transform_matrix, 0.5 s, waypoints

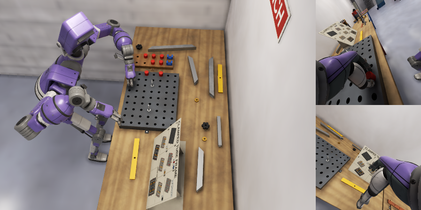R 346 -381 367, 0 0 -100, 100 0 0, 96, tips 15 -12 123, 21 106 124, 4 106 125, -13 107 122. L 350 97 65, 0 -1 -100, -26 97 -1, 25, tips 15 -26 125, 24 -66 126, 6 -67 125, -10 -43 56. Base. Camera 683 -1081 1529, -7 56 -82, 100 9 -2
right matrix: -0.001 1.000 -0.003 0.346 1.000 0.001 -0.001 -0.381 -0.001 -0.003 -1.000 0.367; gripper: 0.096; thumb: 0.015 -0.012 0.123; index: 0.021 0.106 0.124; middle: 0.004 0.106 0.125; ring: -0.013 0.107 0.122
left matrix: -0.966 -0.260 0.001 0.350 -0.260 0.966 -0.006 0.097 0.001 -0.006 -1.000 0.065; gripper: 0.025; thumb: 0.015 -0.026 0.125; index: 0.024 -0.066 0.126; middle: 0.006 -0.067 0.125; ring: -0.010 -0.043 0.056
base: 0.000 0.000 0.000

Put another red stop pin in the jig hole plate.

right matrix: -0.002 1.000 -0.003 0.346 1.000 0.002 0.000 -0.381 0.000 -0.003 -1.000 0.367
left matrix: -0.933 -0.360 0.003 0.359 -0.360 0.933 0.003 0.132 -0.004 0.002 -1.000 0.113; gripper: 0.049; thumb: 0.015 -0.015 0.124; index: 0.024 -0.079 0.125; middle: 0.006 -0.079 0.125; ring: -0.010 -0.040 0.064
